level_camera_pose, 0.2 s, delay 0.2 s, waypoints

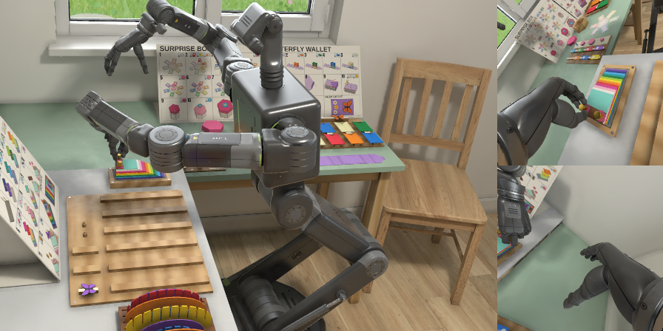R -309 806 1929, 0 100 0, -94 0 -33, 96, tips 15 -12 123, 21 106 124, 4 106 125, -13 107 122, -28 104 102. L -300 987 1702, 0 100 0, -43 0 -90, 10, tips 15 -34 124, 24 -59 125, 6 -58 126, -10 -42 56, -22 -42 51. Base. Camera 1060, 5 50 86, 99 -10 0
R423701732500600500406500467096t500500500i500500500m500500500r500500500l500500500 L425747675500600500457500410010t500500500i500500500m500500500r500500500l500500500 B500500500

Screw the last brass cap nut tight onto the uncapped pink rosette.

L425747675500600500524500403018t500503500i500496500m500495500l500500501 B500501500
